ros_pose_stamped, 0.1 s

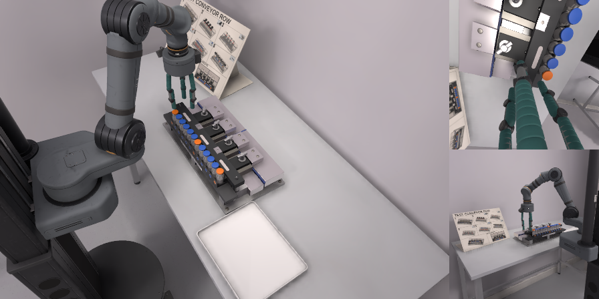R 454 237 948, 0 -2 -100, -38 -93 2, 58. Base. Camera 209 -660 1746, 27 60 -75, 92 -40 1
pose: {position: {x: 0.4538, y: 0.2375, z: 0.9483}, orientation: {x: 0.982, y: -0.191, z: 0.000, w: 0.012}}
gripper: {position: 0.0579}
base: {forward: 0.0000, left: 0.0000, turn_left: 0.000}

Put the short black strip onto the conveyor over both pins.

pose: {position: {x: 0.4540, y: 0.2376, z: 0.9909}, orientation: {x: 0.981, y: -0.191, z: 0.000, w: 0.013}}
